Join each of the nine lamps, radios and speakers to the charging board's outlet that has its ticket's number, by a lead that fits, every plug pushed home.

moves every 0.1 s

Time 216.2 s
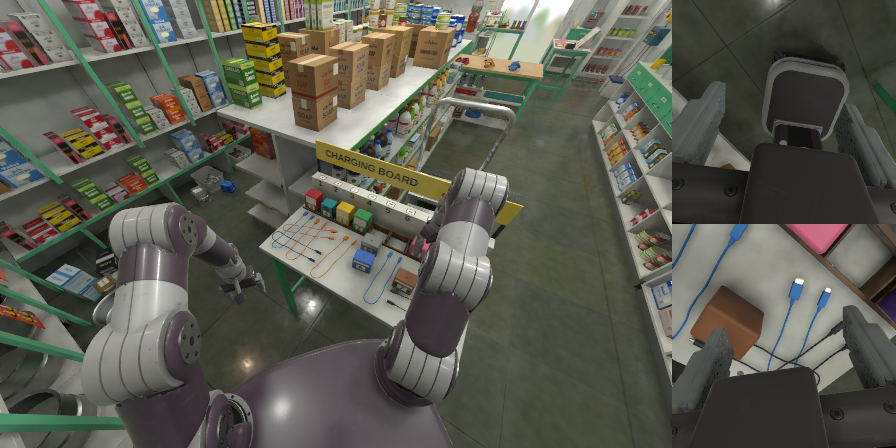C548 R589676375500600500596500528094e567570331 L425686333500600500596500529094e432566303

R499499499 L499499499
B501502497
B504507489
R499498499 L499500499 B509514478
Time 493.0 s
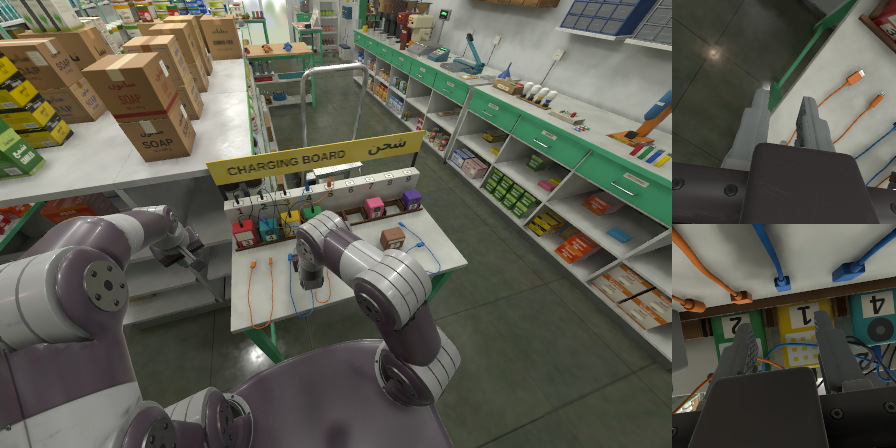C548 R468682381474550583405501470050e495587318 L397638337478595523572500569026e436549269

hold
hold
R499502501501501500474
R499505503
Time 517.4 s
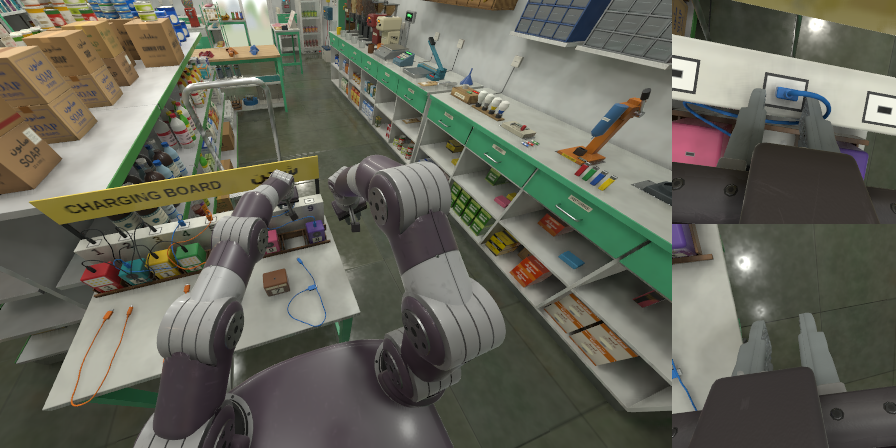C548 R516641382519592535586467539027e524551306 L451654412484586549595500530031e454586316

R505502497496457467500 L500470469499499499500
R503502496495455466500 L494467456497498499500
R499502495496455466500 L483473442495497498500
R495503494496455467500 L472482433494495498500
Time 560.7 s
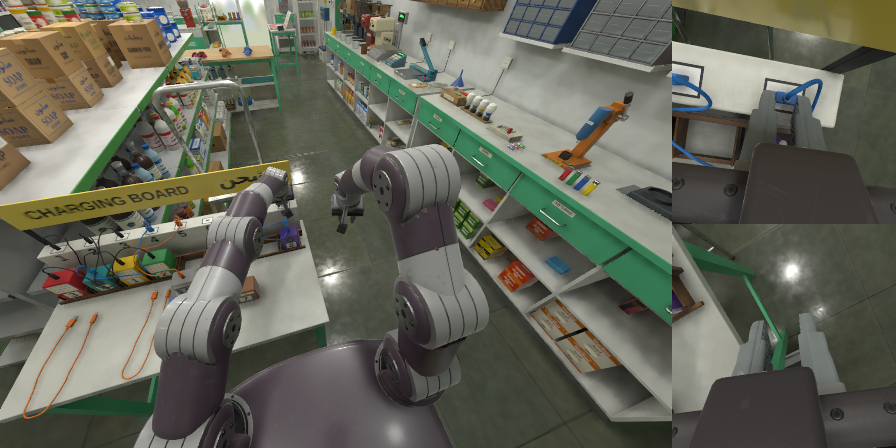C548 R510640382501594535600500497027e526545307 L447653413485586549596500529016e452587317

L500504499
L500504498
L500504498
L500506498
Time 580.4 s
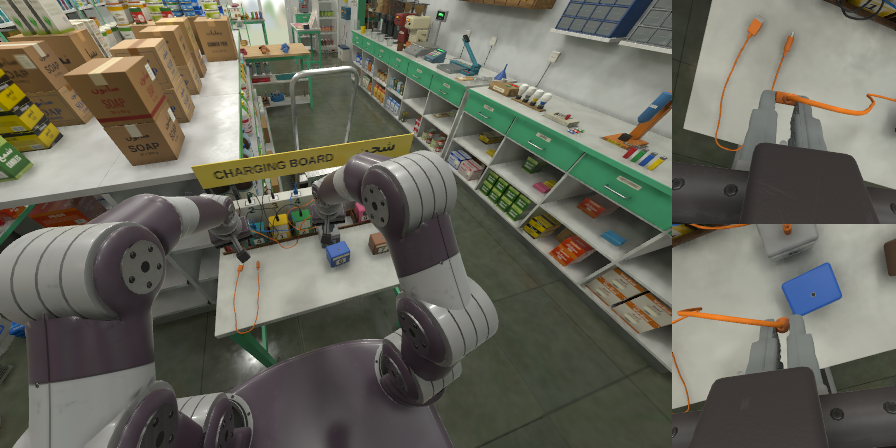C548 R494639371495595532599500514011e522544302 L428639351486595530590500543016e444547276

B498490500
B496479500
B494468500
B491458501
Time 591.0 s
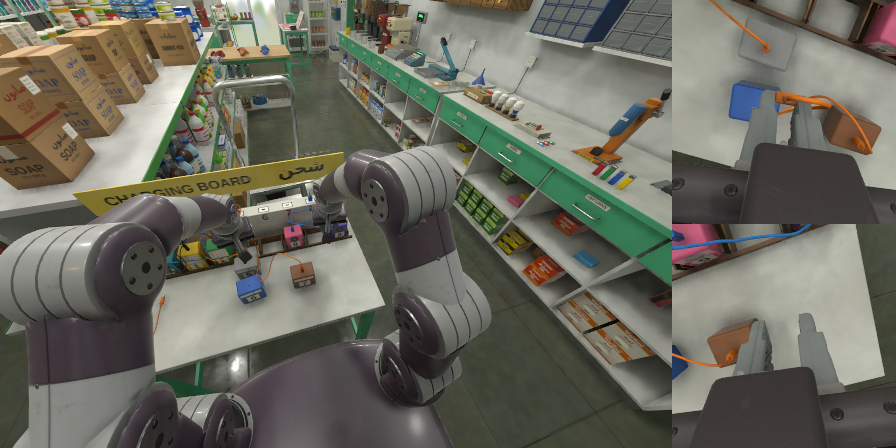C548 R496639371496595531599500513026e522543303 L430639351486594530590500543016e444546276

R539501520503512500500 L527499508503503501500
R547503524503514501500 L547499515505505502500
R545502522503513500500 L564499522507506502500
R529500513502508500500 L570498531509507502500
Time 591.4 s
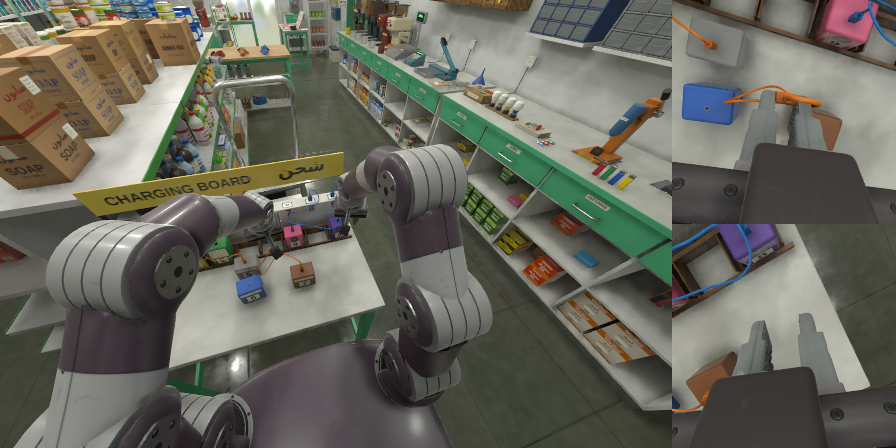C548 R514640381501594535600501495026e527544306 L451639359484591538593501537016e451548278

R511499504 L566497542509508502500
L550498557508507502500
L531499568507505501500
L508499571505503500500
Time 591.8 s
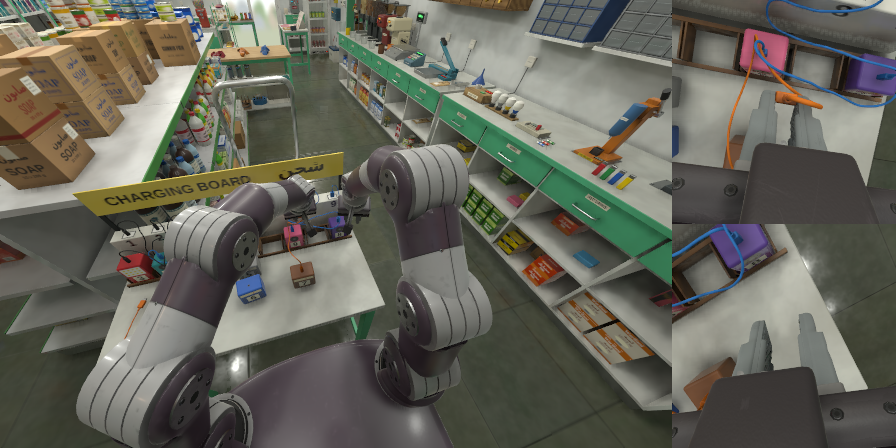C548 R515640381502593536600501494026e528544307 L469638381485587547596501529016e461559294

L490499568
L482502564
L481508559
L484518544
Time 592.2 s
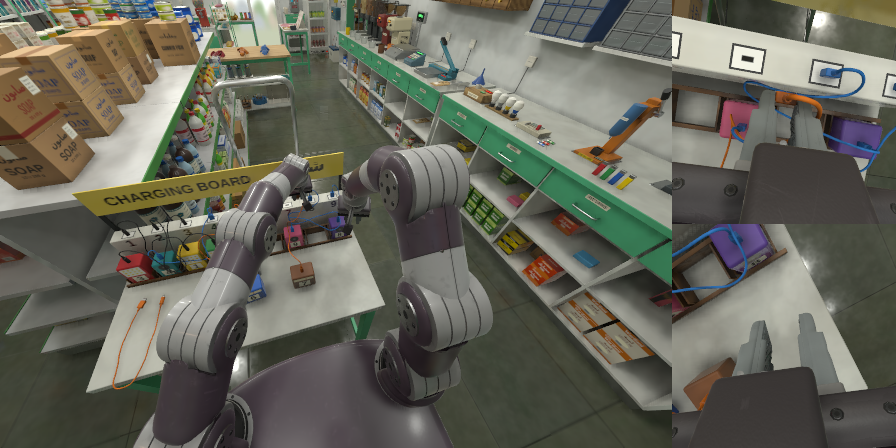C548 R515640381502593536600500494026e528544307 L465640409486587548596500528016e460579314

L489525527
Re500502501 L494523512e498526512
L495517502e498508504
L491509497
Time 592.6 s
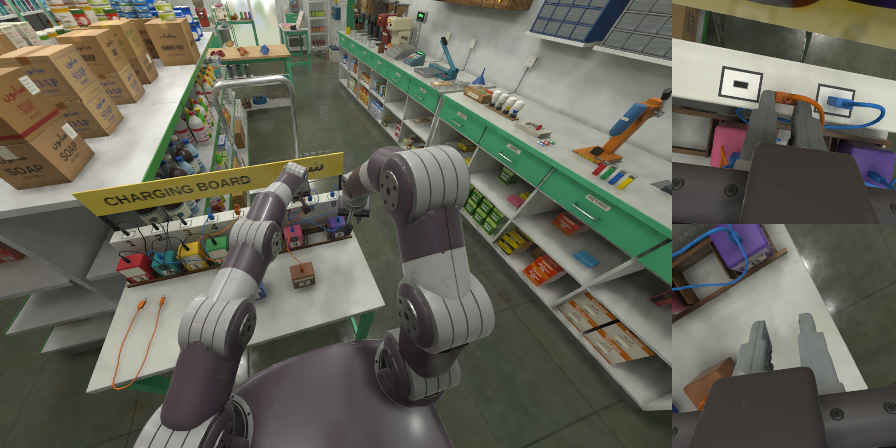C548 R515640381502593536600501494026e528545306 L461651416486586549596500528016e459592320

L487502495
L484500494
L483498494
L484499494
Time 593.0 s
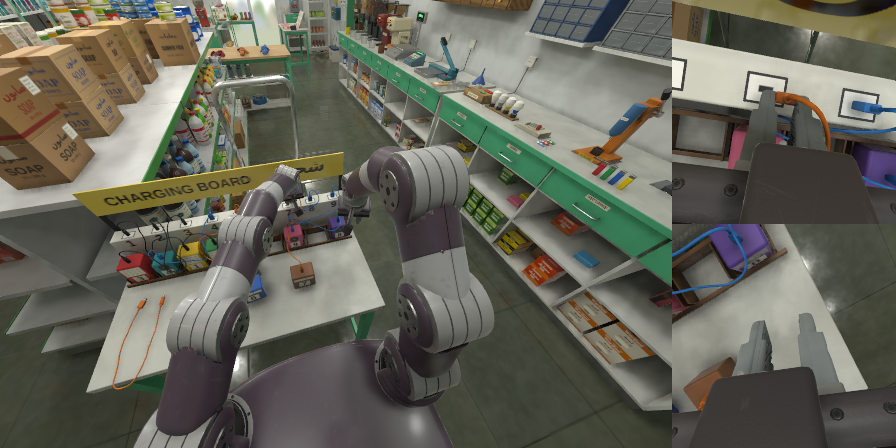C548 R515640381502593535600501494026e528545306 L455651414486586550596500528016e456587318

L486498494
L491499495
hold
hold
L499499499
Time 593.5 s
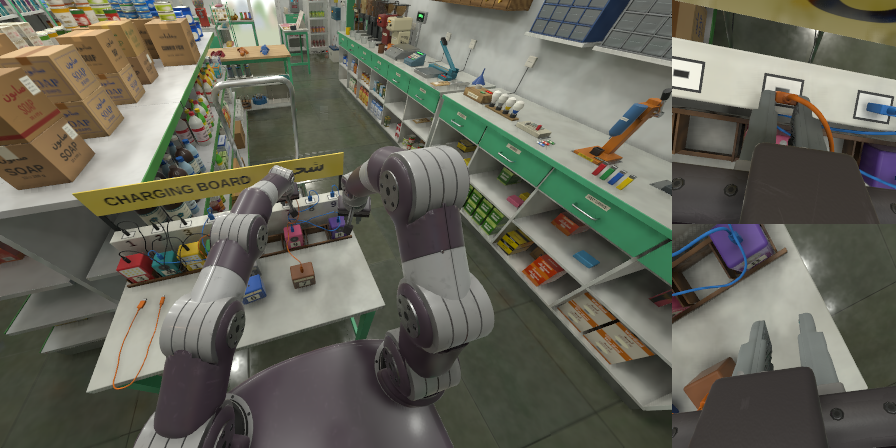C548 R515640381502593535600500494026e528545306 L452651413486586549596500528016e454585317

hold
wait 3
R499499499
R498499499 L499499498
hold
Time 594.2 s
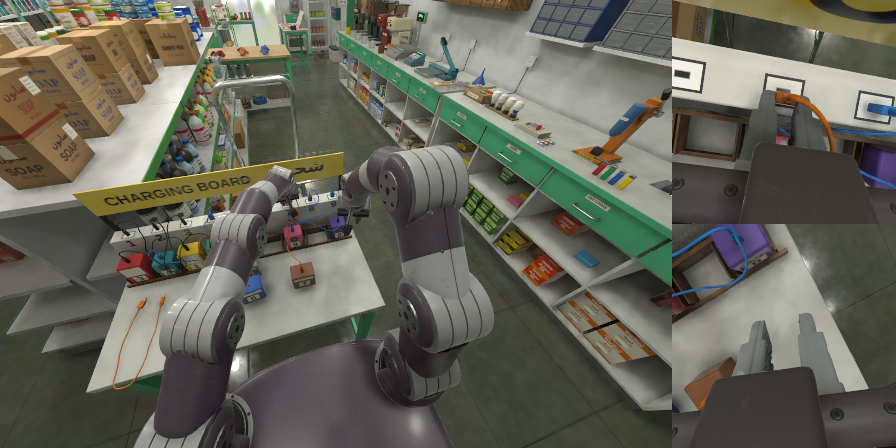C548 R515640381502593535600500494026e528545306 L452651413486586549596500528016e454585317

hold
hold
L499499500
L499501500
L499502501
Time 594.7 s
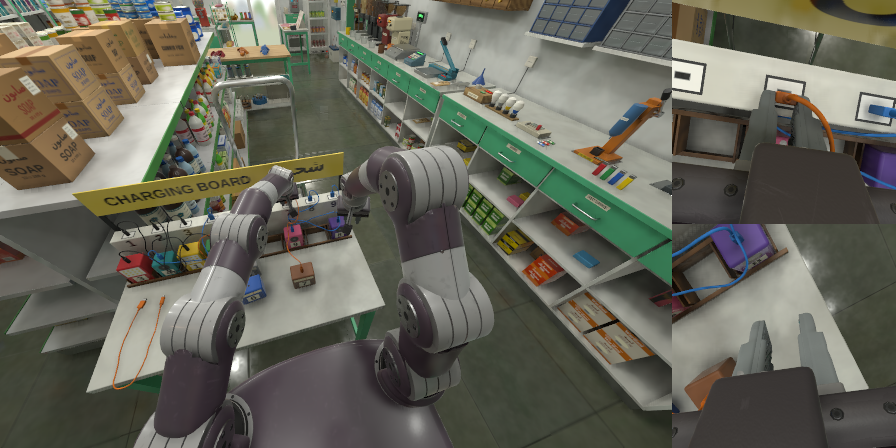C548 R515640381502593535600500494026e528545306 L451652414486586549596500528016e454586318

L499503501
L499503500
L500502500
L500503499
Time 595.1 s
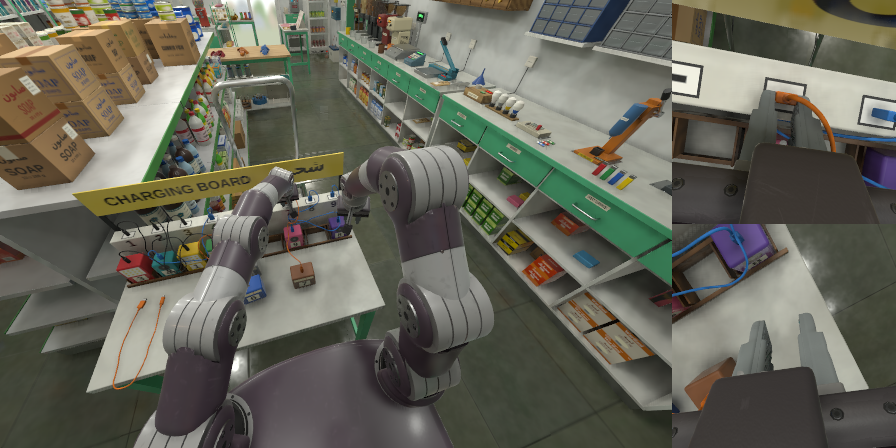C548 R515640381502593536600500494026e528545306 L451653414486586549596500528016e454587318

L500504498
L500505498
L499505498
L499506498
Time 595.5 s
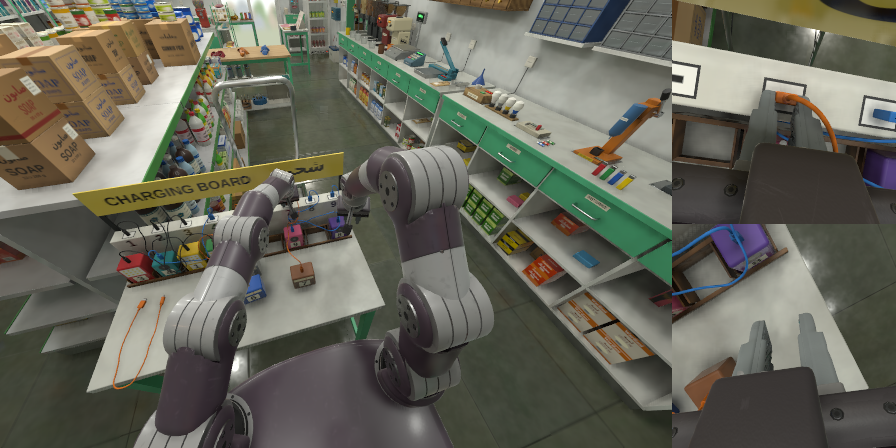C548 R514640381502593536600501494026e528545307 L451654415486585550596499528016e454588319

L499508498
L499509498
L499511498
L499511498
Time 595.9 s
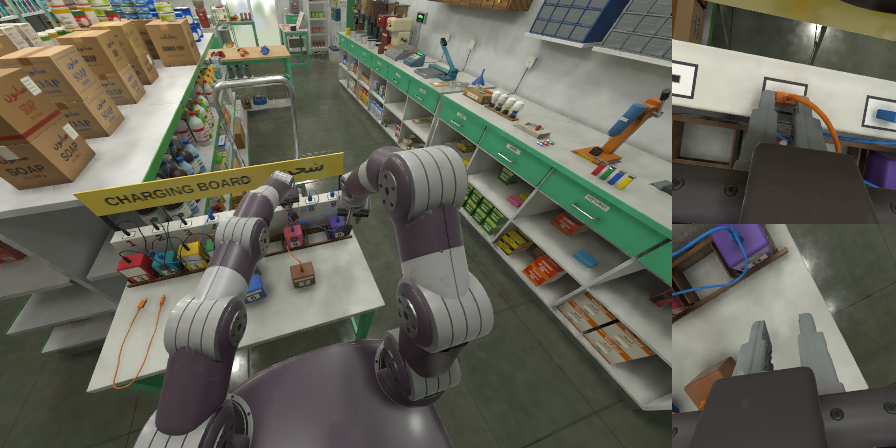C548 R514640381502593536600501494026e528545307 L451656415486585551596499528016e454589319

hold
L499507497
L499505497
L499504497
hold
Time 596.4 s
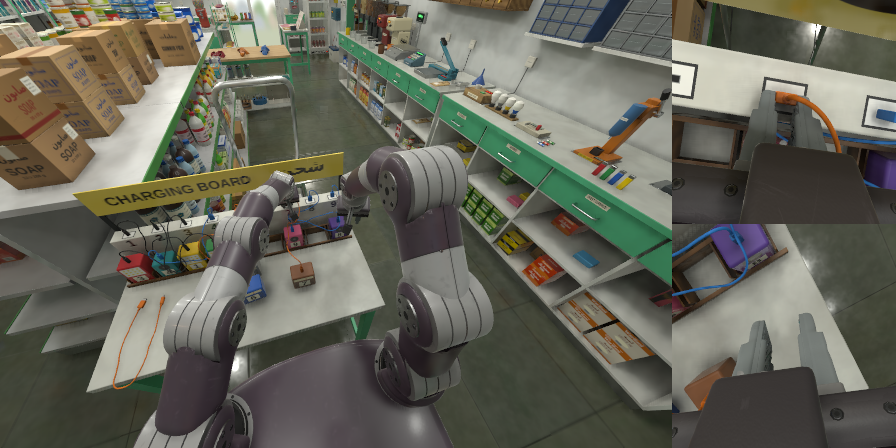C548 R514640381502593535600500494026e528545307 L451656415486585551596499528016e454589319

hold
R500499498500495496500 L499501497498500500515
R500499498499489491500 L499499497
R500500499497479484500
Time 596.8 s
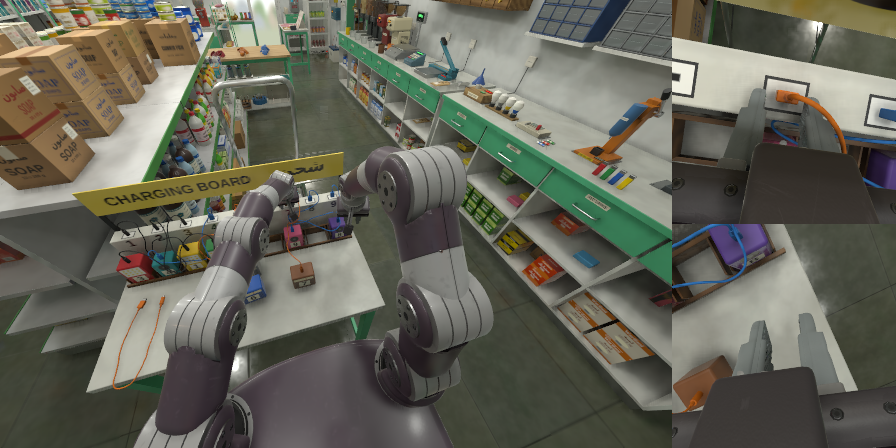C548 R515640381505594535600494501026e527545307 L451656414486586549596500528031e454589319

R501501498495469477500 L501495496
R503502498495462472500 L502487490
R503501498495457469500 L503477482
R503502497495456468500 L502470470
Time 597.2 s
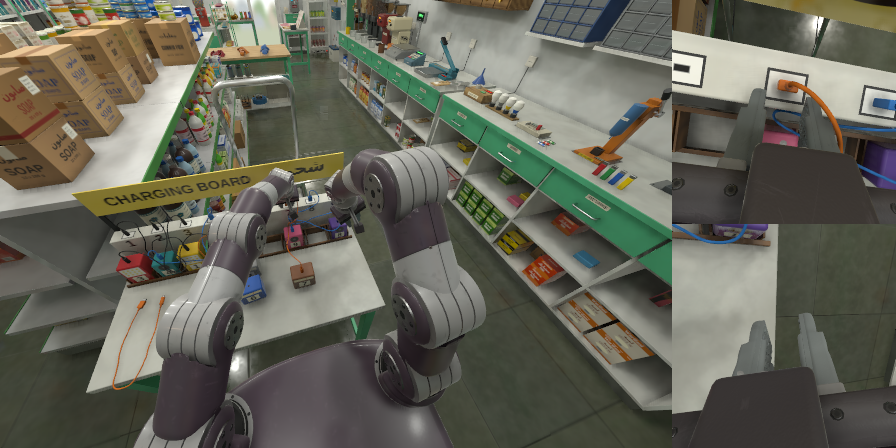C548 R516641380523591536575460553026e523546308 L452651410486586549596500528031e454582315

R502502497495455468500 L498468457498498499500
R499502496496455467500 L488474444495497499500
R496502495497455467500 L478484434493496498500
R492503493497455468500 L471492430491495497500
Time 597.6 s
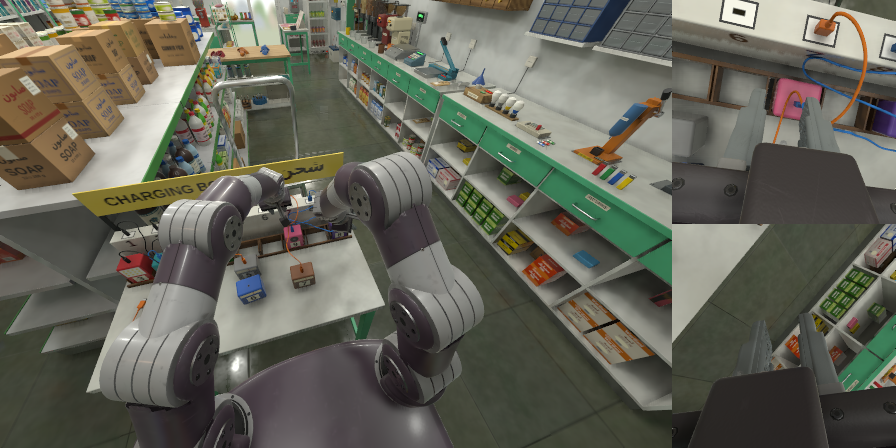C548 R516643380536578551501445584026e518548307 L447641389486588545595499531031e451560300

R488504491498455469500 L469496429490494497500
R483503490499455469500 L469498430490494497500
R477503489501454469500 L470498432491494498500
R471503487502454470500 L475498441492495498500
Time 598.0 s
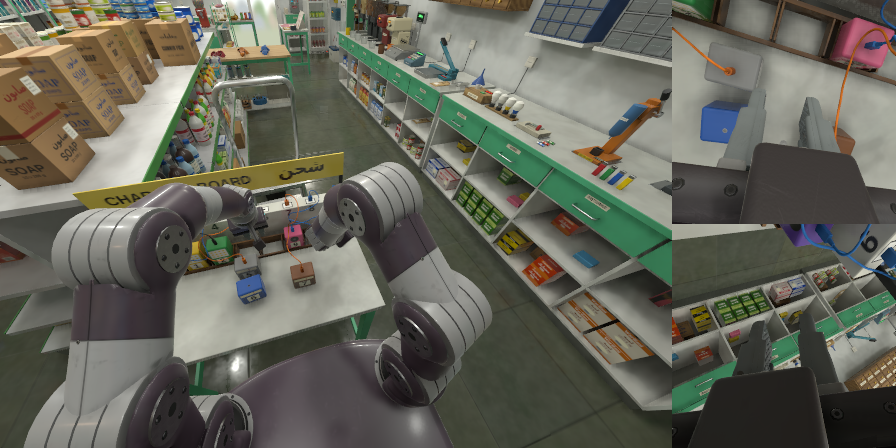C548 R509644376528564572427465559026e514550303 L435639360486593533592500539031e446548282

R468503486503456472500 L481498454493496498500
R470502488503463477500 L488499473
R475502490503472483500e494502498 L495500489
R485501494502483491500 L499500497498499500500
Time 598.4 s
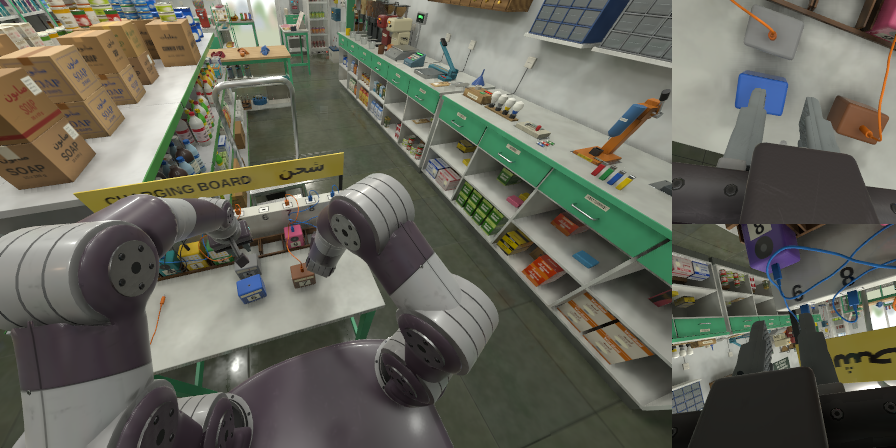C548 R496646371505554584400496509026e512552301 L429639347487595528591500542031e444544275

R493500497501492496500
hold
hold
R501499499
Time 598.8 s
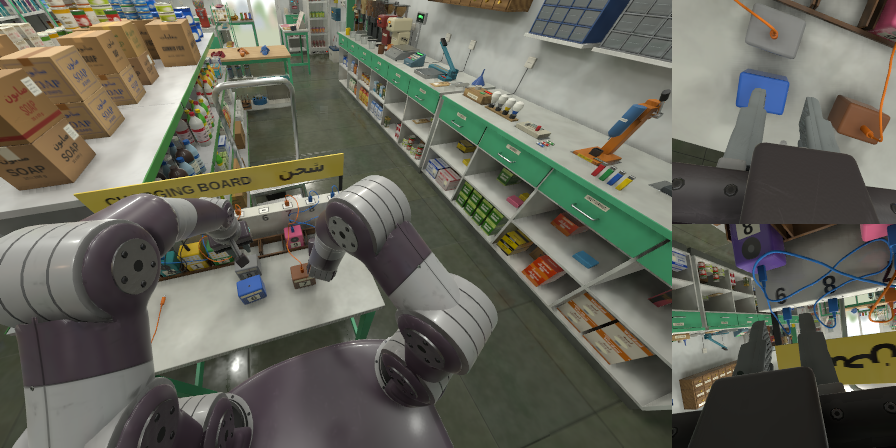C548 R494646370501553585400500502026e511553300 L429640347487596526590500543031e444545275

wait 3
R501499500
L501499499
R501499499
hold
hold
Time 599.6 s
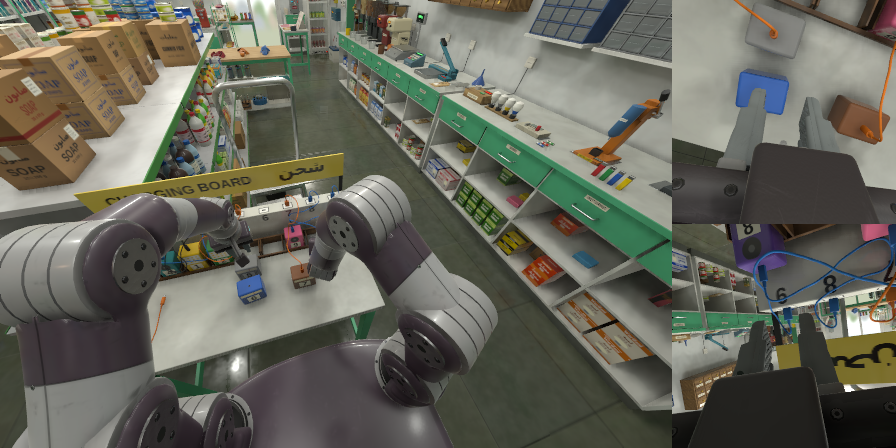C548 R494647371501553585400500502026e511553300 L429640347487596526590500543031e444545275

hold
R501499499 B500504500
B499510500
B499518500
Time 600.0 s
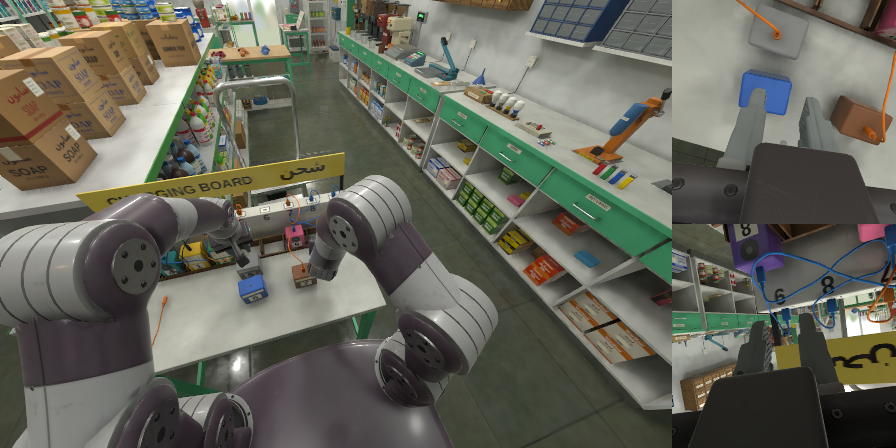C548 R494647370501553585400500502026e511553300 L429640347487596526590501543031e443545275

B498526500
B497533500
B497539500
B497545500
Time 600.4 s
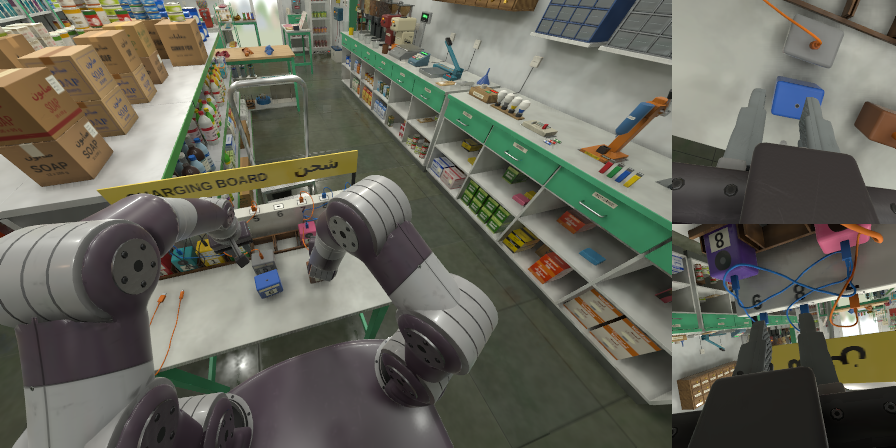C548 R494646371501553585400500502026e513553301 L429640347487596526590501543031e445545276

B496551500
B495556500
B495561500
B495565500
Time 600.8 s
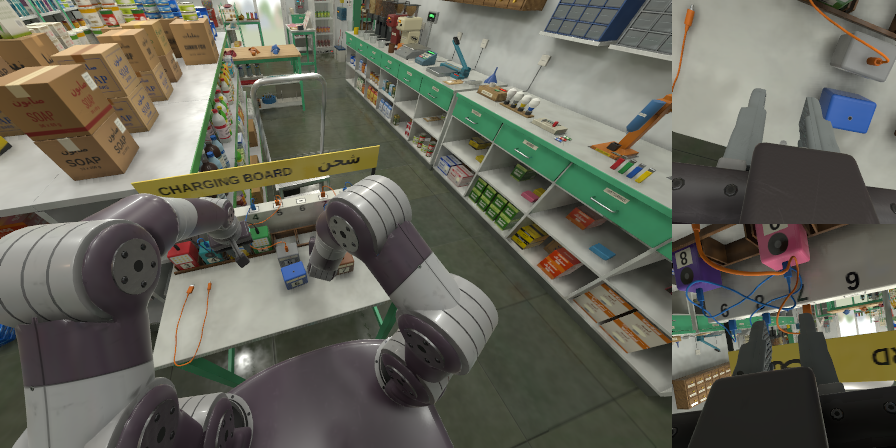C548 R494646371501553585400500502026e514553302 L429640347487596526590501543031e447545276

B495568500
B494570499
B494572499
B494572500
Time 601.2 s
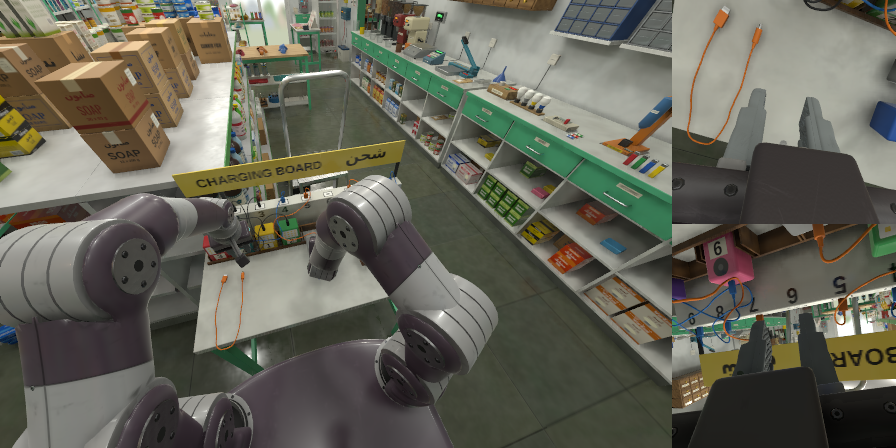C548 R494646371501553585400500502026e515553302 L429640347487596526590500543031e447545277

B494573500
B495571500
B495570500
B495567500
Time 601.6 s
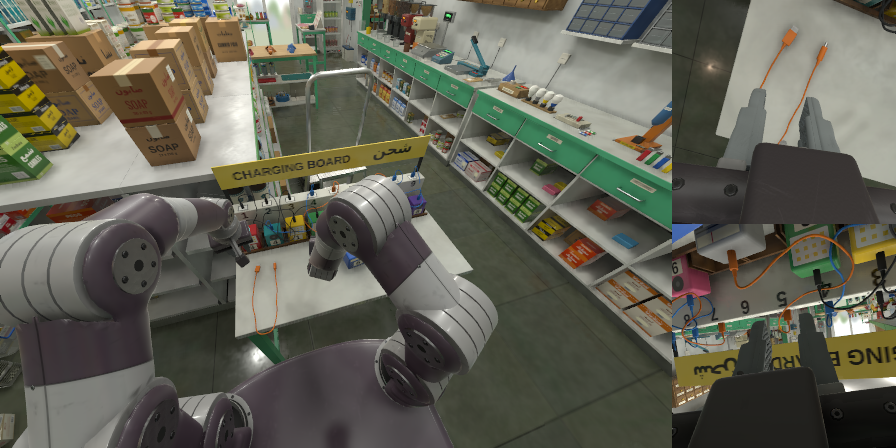C548 R494647371502553585400500502026e515553302 L429640347487596526590500543031e447545277

L502499499 B495564500
B495559500
B495556500
B496550500
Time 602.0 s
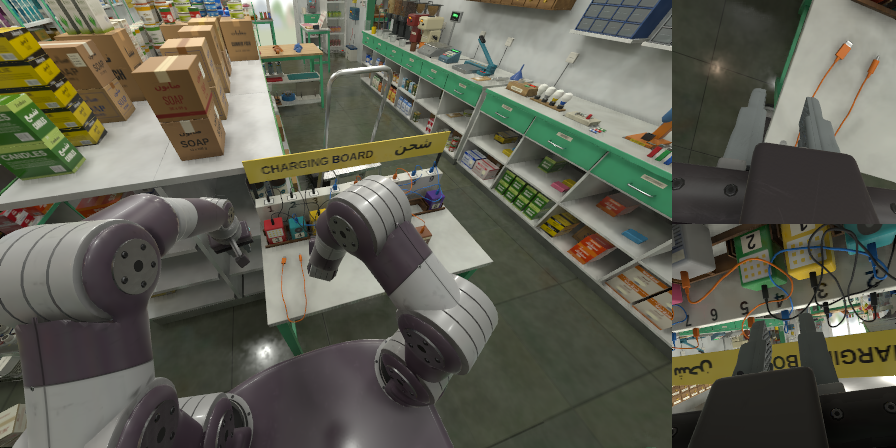C548 R494646371502553585400500502026e512553301 L430640347487596526590500543031e444545275

B497544500
B497538500
B497532500
B498524500
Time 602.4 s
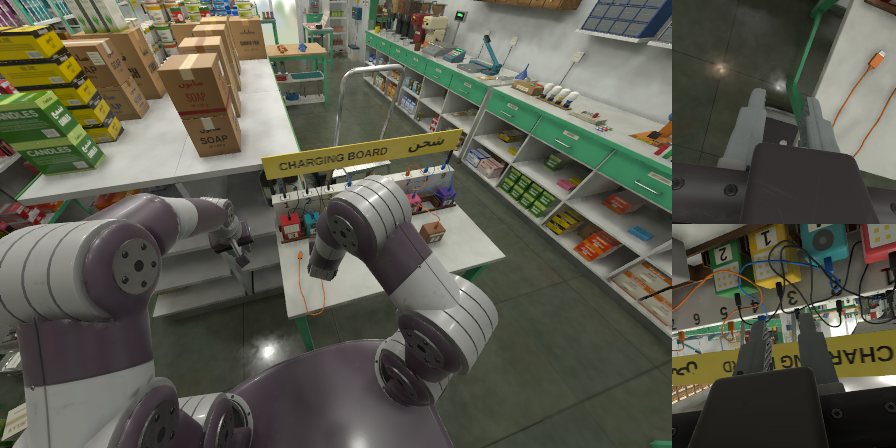C548 R495646371502553585400500502026e514553301 L430640347487596526590500543031e446545276

B499516500
B499509500
hold
hold
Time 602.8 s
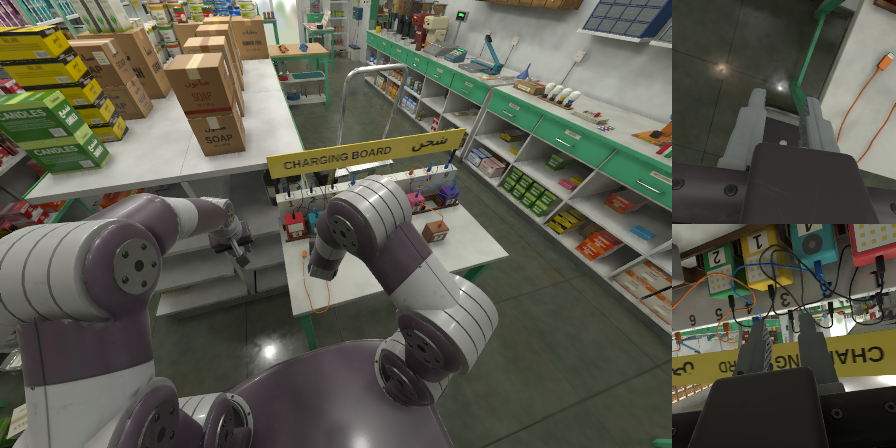C548 R494647371502553585400500502026e512553301 L430640347487596526590500543031e444545275

hold
hold
hold
R497512503500498500524
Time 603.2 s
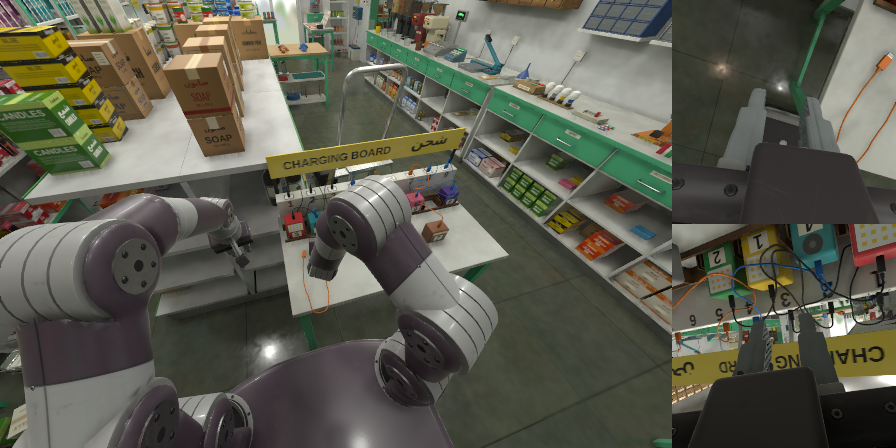C548 R494647371501553585400500501026e512553301 L429640347487596526590500543031e444545275

R494527509501495500500
R489546517502492500500e488542528 Le500499500
R485559522502489500500
R485565523502488501500
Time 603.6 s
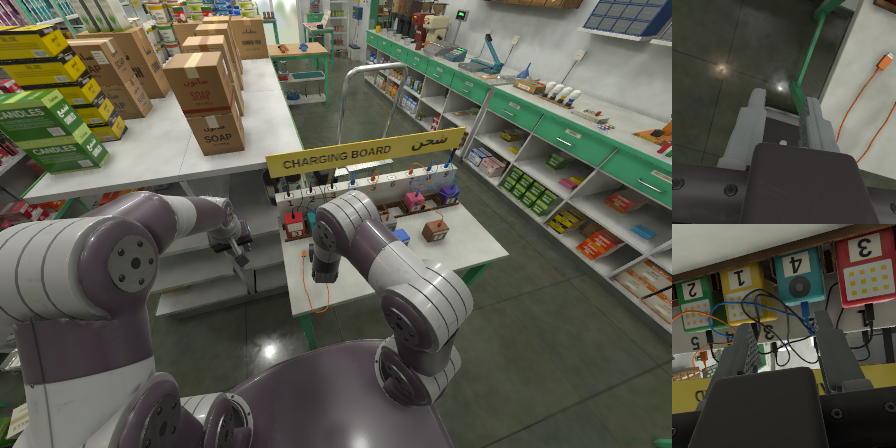C548 R489667379491551585401501489050e506568312 L429639347487596527590500543031e444544275

R486560520501488501500
R491543513501491501500
R495523505501495501500
R498509501
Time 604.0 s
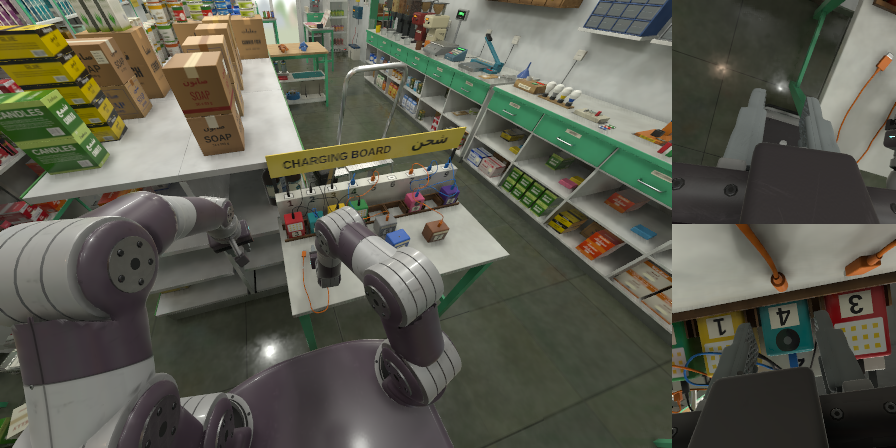C548 R485684385482550585402500479050e503587322 L429639347487596526590500543031e444544275

R500502499500499500500
R500499499
hold
hold
hold
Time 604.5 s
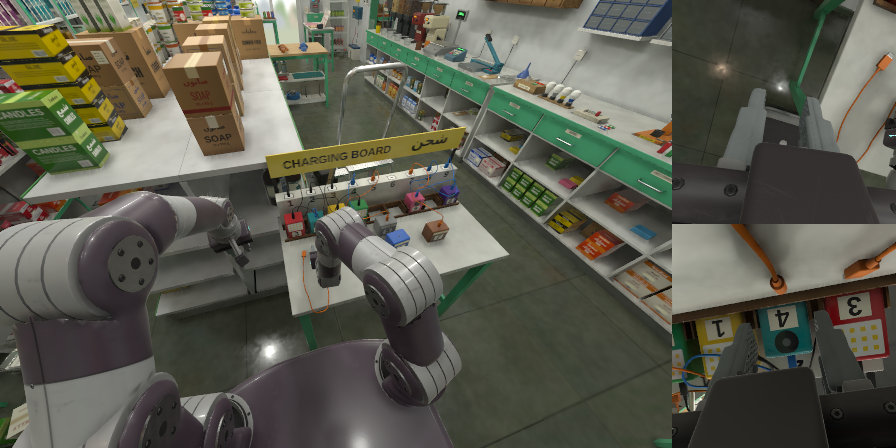C548 R485684385482550585402500479050e504587322 L429639347487596526590500543031e444544275

R500502501500500500474
R499505502e502508500 Le500500502
R499509503500499500500e504512499 Le500499501
R499512503e504514499 Le500499501
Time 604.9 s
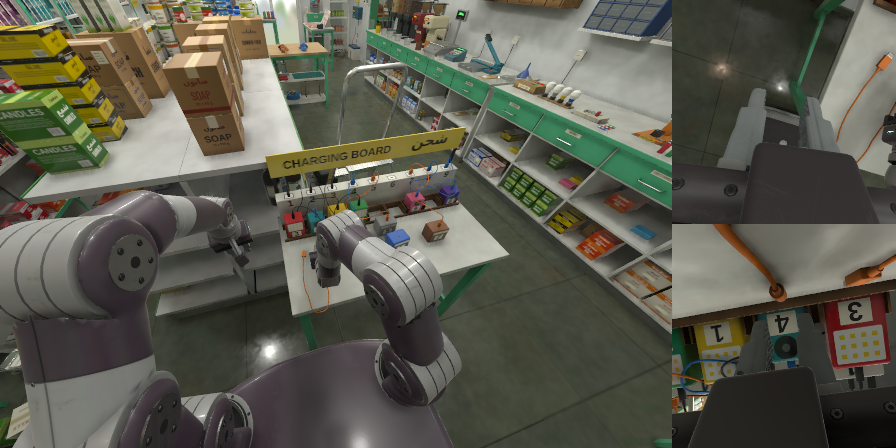C548 R484686386481550585402500478024e504590322 L429639347487596526590500543031e444543275

R500512502e502514500 Le500499501
R500510500e502512500 Le500499501
R500507499e501509500
R500504499e502506498 Le500500500
